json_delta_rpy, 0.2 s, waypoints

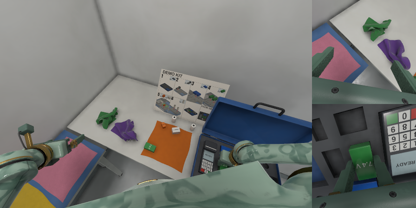R 167 -387 61, 1 0 -100, 57 82 0, 36. L 353 298 278, 67 0 -74, -1 -100 -1, 110. Base. Head -12 52. Camera 95 -15 749, 61 -12 -78, -20 -98 0

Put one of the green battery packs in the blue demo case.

{"right": {"position": {"x": -0.1, "y": -0.1, "z": 0.7}, "grip": 0.29}, "left": {"position": {"x": -0.2, "y": 0.3, "z": 0.7}, "rotation": {"roll": 0.3, "pitch": -0.6, "yaw": 0.0}}, "base": {"forward": -0.1, "left": 0.1, "turn_left": -0.1}, "head": {"pan": 0.4, "tilt": 0.0}}
